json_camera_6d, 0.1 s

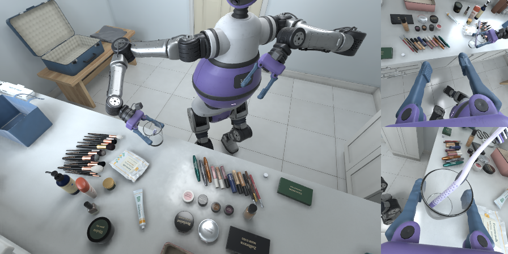R -154 28 862, 82 57 9, -43 71 -55, 82. L 229 -138 720, -56 81 19, -83 -56 -8, 60. Camera 771, -3 -62 -78
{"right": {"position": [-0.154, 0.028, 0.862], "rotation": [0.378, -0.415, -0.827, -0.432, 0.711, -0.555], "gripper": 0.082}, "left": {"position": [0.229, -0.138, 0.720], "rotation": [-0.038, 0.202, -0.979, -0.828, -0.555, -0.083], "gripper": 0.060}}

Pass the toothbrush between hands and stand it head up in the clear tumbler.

{"right": {"position": [-0.154, 0.038, 0.875], "rotation": [0.382, -0.414, -0.826, -0.431, 0.711, -0.555], "gripper": 0.073}, "left": {"position": [0.229, -0.138, 0.721], "rotation": [-0.038, 0.201, -0.979, -0.827, -0.556, -0.082], "gripper": 0.060}}
